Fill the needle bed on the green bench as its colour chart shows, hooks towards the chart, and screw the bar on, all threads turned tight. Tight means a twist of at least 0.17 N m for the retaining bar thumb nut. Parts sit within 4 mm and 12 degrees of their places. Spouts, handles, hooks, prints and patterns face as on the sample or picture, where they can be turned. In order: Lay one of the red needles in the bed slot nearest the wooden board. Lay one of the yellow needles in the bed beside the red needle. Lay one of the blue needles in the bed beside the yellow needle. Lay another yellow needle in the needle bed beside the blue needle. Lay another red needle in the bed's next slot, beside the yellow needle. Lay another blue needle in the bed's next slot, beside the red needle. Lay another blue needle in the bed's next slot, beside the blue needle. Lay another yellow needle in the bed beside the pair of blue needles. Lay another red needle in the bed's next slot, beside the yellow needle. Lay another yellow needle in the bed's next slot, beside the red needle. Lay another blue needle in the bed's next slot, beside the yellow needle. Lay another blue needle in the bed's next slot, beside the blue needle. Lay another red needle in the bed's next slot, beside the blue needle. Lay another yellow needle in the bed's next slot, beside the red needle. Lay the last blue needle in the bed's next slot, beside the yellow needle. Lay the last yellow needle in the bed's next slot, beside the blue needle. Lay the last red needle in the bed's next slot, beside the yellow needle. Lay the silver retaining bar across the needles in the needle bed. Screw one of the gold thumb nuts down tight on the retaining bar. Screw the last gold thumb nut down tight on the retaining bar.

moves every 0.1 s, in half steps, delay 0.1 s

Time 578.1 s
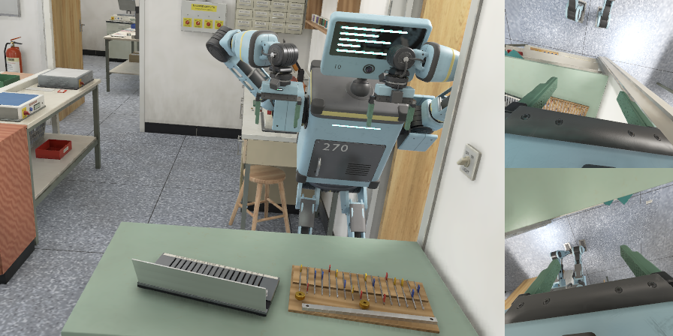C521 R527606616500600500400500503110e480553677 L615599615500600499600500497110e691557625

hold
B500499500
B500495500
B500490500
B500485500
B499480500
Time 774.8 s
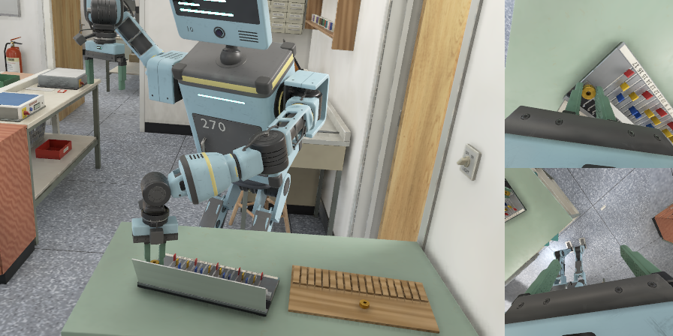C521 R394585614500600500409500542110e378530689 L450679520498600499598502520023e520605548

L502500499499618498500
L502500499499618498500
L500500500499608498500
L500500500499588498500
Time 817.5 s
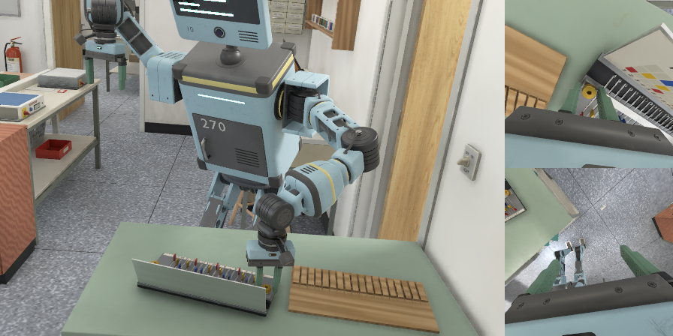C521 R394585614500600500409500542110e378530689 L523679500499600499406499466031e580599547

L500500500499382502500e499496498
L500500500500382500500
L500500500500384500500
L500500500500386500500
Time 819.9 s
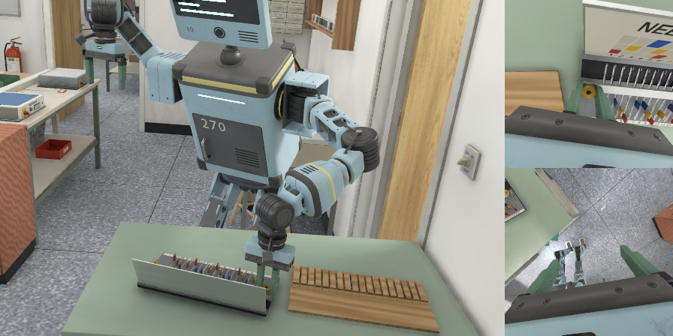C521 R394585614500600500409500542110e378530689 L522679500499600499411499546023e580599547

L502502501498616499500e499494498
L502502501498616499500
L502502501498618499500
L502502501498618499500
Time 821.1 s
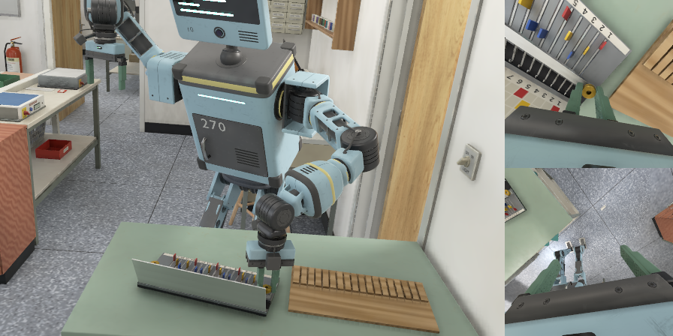C521 R394585614500600500409500542110e378530689 L523679500499600499600501506023e579598547

L500502500498598501500
L500502500498576499500
L500502500498544499500
hold
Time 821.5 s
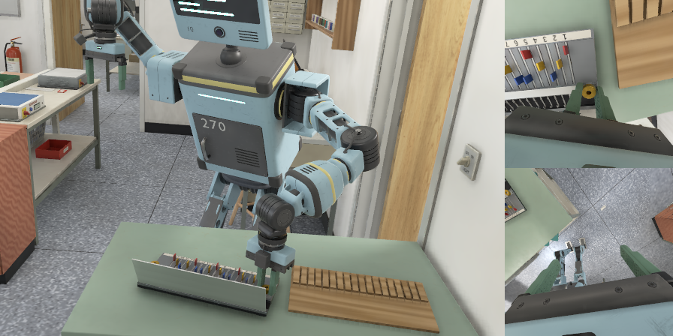C521 R394585614500600500409500542110e378530689 L523679500499600499579500439023e579598547

hold
hold
L500502500500500500510
L500502500500500500508
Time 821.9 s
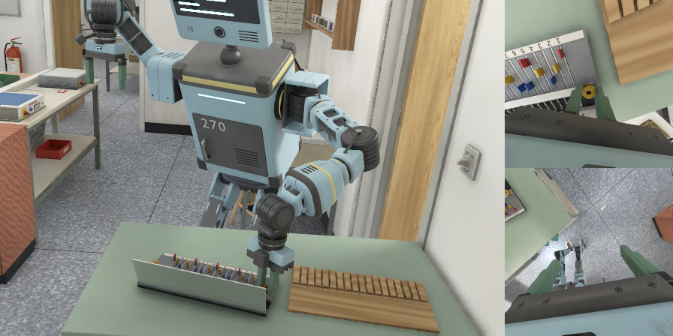C521 R394585614500600500409500542110e378530689 L523679500498600499575500434024e579598547

hold
hold
L500498500498480499500
L500500500500448500500
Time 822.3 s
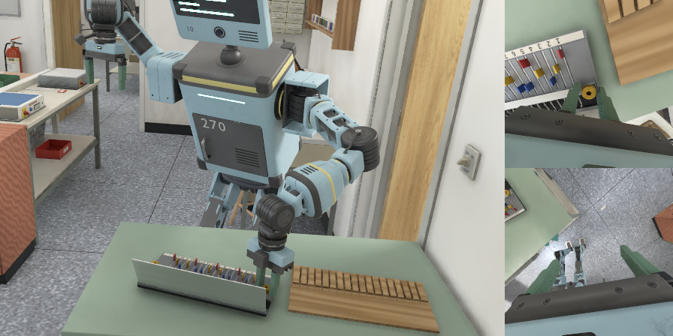C521 R394585614500600500409500542110e378530689 L523680500498600499575500434031e579598547

L500500500500420500500
L500500500500398500500e497498497
L500500500499386502500
L498500499499384502500
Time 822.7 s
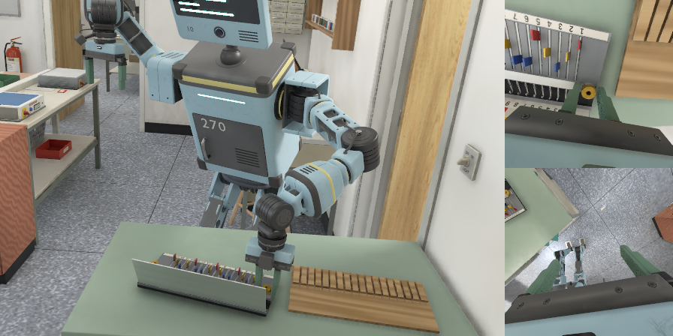C521 R394585614500600500409500542110e378530689 L523680500499600498598501482031e579598547

L500500500502384501500
L500500500502382501500e498498499
L500500500499382502500
L500500500499384502500
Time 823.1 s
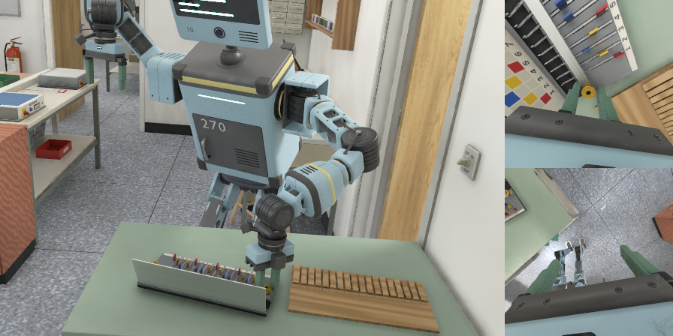C521 R394585614500600500409500542110e378531689 L523680500499600499578501563031e579598547

L502500501500384500500
L501500498500382500500e496496499
L498500499500382500500
L500498500499384502500
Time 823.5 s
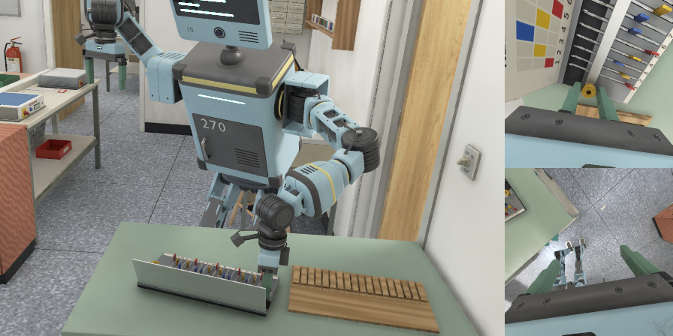C521 R394585614500600500409500542110e378530689 L523680500499600498503502600031e580598547

L502500501501384502500
L501500498500382500500
L500500500500382500500e497496497
L499500502500382500500
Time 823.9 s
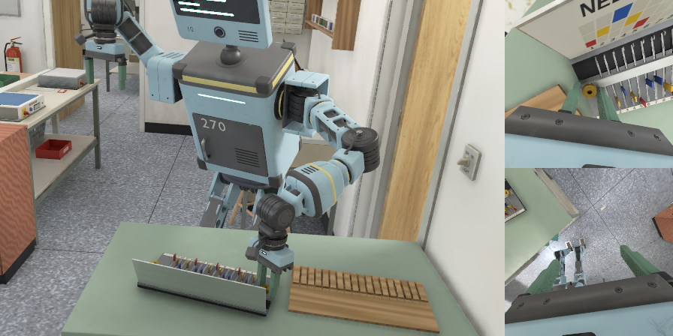C521 R394585614500600500409500542110e378530689 L523679500499600499426500567031e580599547

L500500500499384502500
L500500500499384502500
L500500500500382500500
L500500500500382500500e498496499
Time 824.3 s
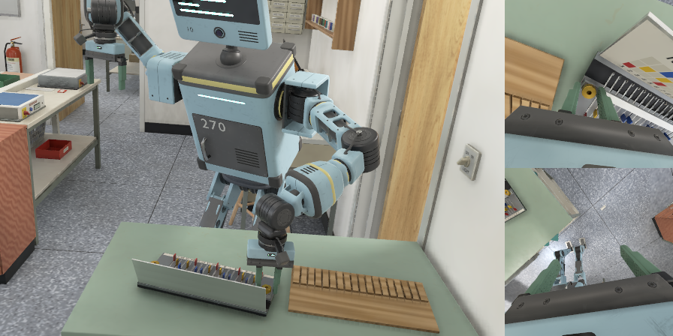C521 R394585614500600500409500542110e378531689 L523680500499600498401499487031e580599547

L500500500500384500500
L500498500499384502500
L500500500501382502500
L501500498502382501500e498498499
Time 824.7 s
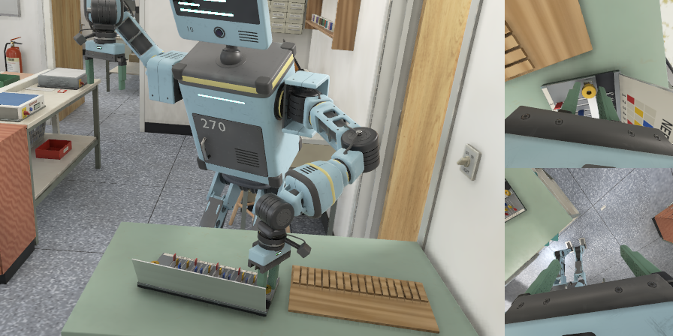C521 R394585614500600500409500542110e378530689 L523679500499600498446498416031e580599547

L500500500500394500500
L498500499500412500500
L500500500500440500469
L500500500500472500500
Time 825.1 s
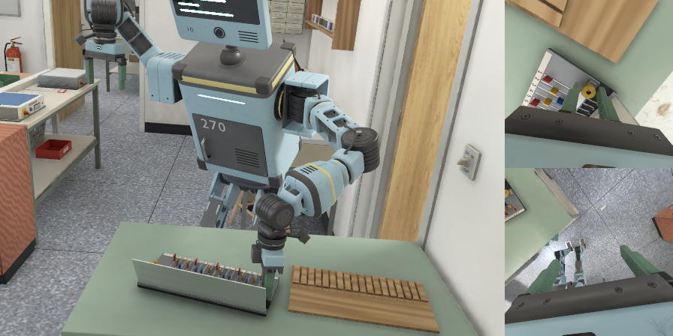C521 R394585614500600500409500542110e378530689 L523679500499600498520499402031e580599547

hold
hold
L501500498500518500500
L501500498500550500500
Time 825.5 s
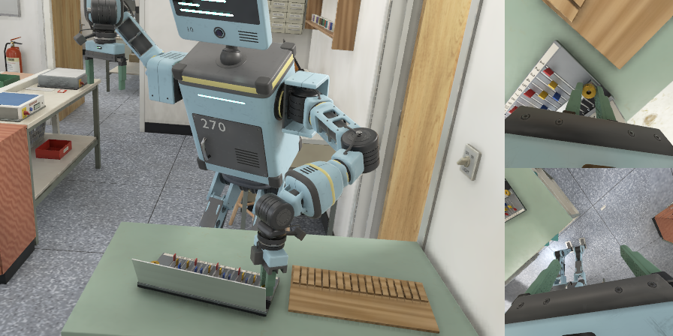C521 R394585614500600500409500542110e378530689 L523679500499600499532499405023e580599547

L501500498500582500500
L501500498500604500500e500494500
L501500498500614500500
L501500498500618500500
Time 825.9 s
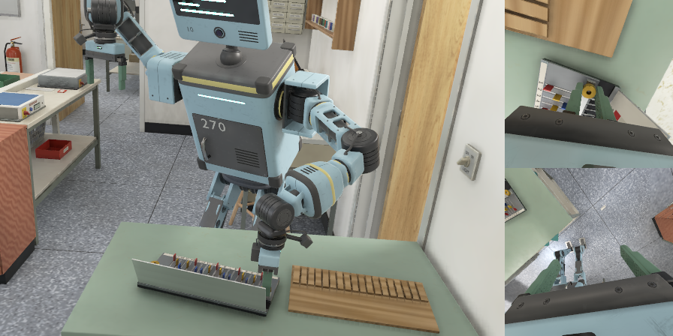C521 R394585614500600500409500542110e378530689 L523679500499600499479498402023e580599547

L500500500500618500500
L500500500499618498500
L500500500499618498500e498494499
L500500500500616500500
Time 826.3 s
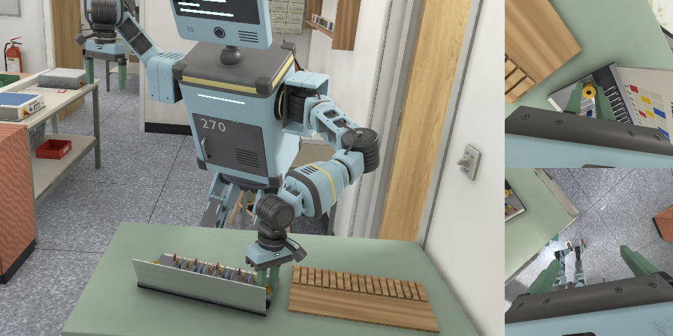C521 R394585614500600500409500542110e378530689 L523679500499600499412498453023e580599547

L500502500500616500500
L500502500499618498500
L502502501499618498500e499496498
L502502501498616499500
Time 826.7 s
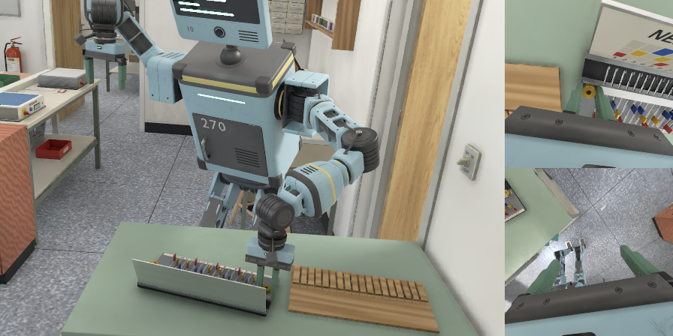C521 R394585614500600500409500542110e378530689 L523680500499600499407499536023e580599547

L502502501499618498500
L500502500499618498500
L500502500499616498500
L500502500498616499500e498494499
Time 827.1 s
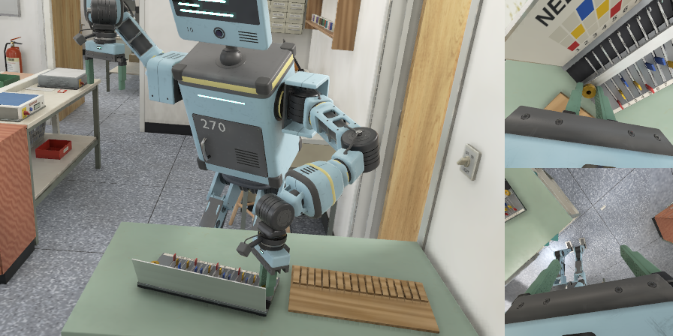C521 R394585614500600500409500542110e378531689 L522680500499600499468501595023e580599547

L502502501498618499500
L502502501498618499500
L500502500498616499500
L500502500498616499500
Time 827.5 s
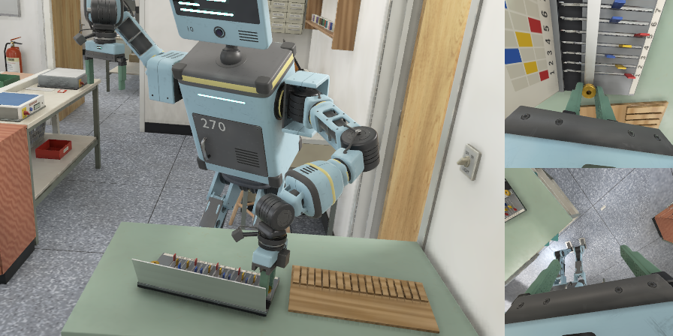C521 R394585614500600500409500542110e378530689 L522680500499600499551502586023e579598547

L500502500498618499500
L500502500498618499500e502494501
L500502500498618499500
L500502500498618499500
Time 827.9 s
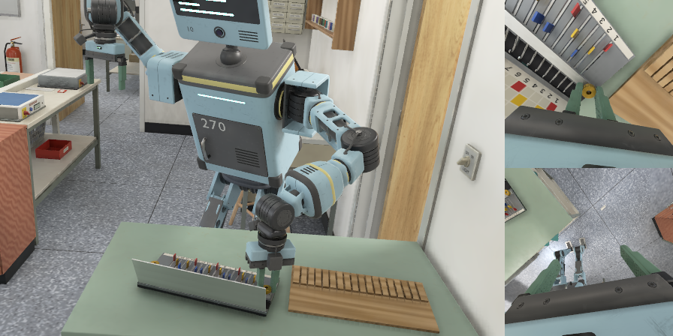C521 R394586614500600500409500542110e378530689 L523680500499600499600502507023e579598547

L500502500498606499500
L500502500498588499500
L500502500500560500500
L500502500500528500500
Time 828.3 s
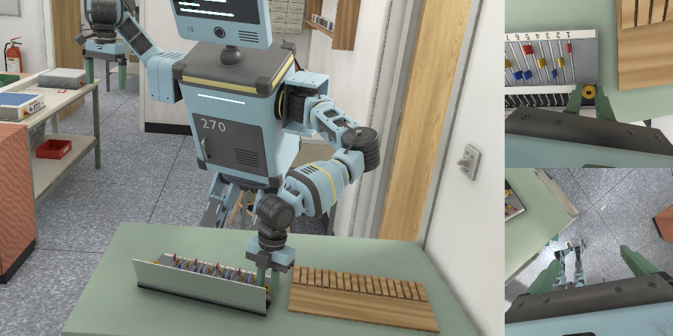C521 R394585614500600500409500542110e378530689 L523680500498600499583501444023e580599547

hold
hold
L500502500500500500510
L500502500500500500508
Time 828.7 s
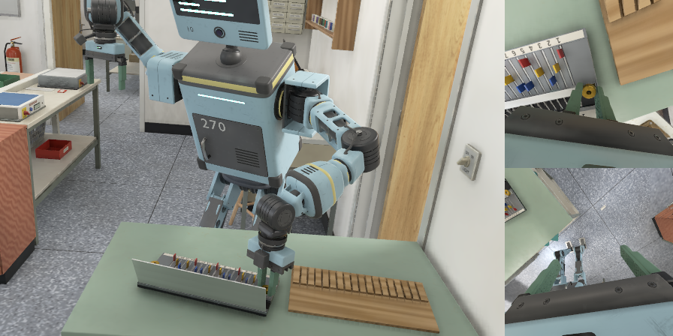C521 R394585614500600500409500542110e378530689 L523680500498600499575501434023e580599547

hold
hold
L500498500498494499500
L500500500500466500500e497492497
